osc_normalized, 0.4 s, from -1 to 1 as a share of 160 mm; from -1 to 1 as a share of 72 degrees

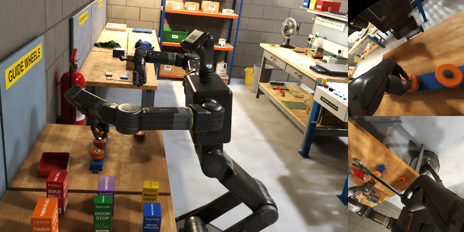R 337 -333 224, -1 100 0, 0 0 -100, 0, tips 15 39 123, 17 50 125, 6 45 63, -10 43 56, -22 42 51. L 490 55 79, 0 0 -100, 95 32 0, 0, tips 14 -36 124, 16 -59 125, 7 -44 72, -10 -40 64, -21 -39 58. Base. Camera 372 1543 782, -13 -92 -36, -99 10 10

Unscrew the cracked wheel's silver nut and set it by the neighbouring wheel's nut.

[-0.001, 0.002, 0.001, 0.000, 0.000, 0.000, 1.00, 0.000, 0.000, 0.000, 0.000, 0.000, 0.000, 0.000, 0.000, 0.000, 0.000, 0.000, 0.000, 0.000, 0.000, 0.000, 0.005, 0.004, -0.001, 0.002, -0.004, 0.606, 1.00, 0.000, 0.000, 0.000, 0.000, 0.000, 0.000, 0.001, -0.002, -0.023, 0.001, 0.001, -0.021, 0.003, 0.000, -0.015, 0.000, 0.000, 0.000]
